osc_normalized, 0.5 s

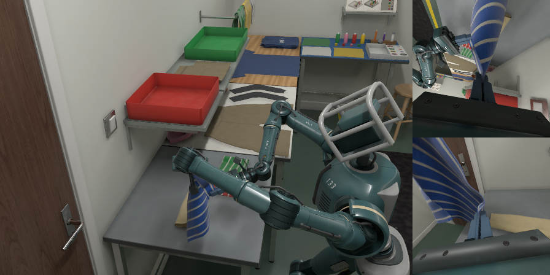R 536 9 169, 85 43 -31, 45 -89 -1, 2. L 580 106 347, 13 -75 -65, 99 17 0, 2. Base. Camera 261 1128 1095, 22 -83 -51, -97 -24 -3

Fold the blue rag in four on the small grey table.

[-0.056, -0.163, 0.105, 0.022, -0.028, 0.508, 0.99, -0.098, 0.028, -0.039, -0.051, 0.000, -0.032, 1.00, 0.000, 0.000, 0.000]
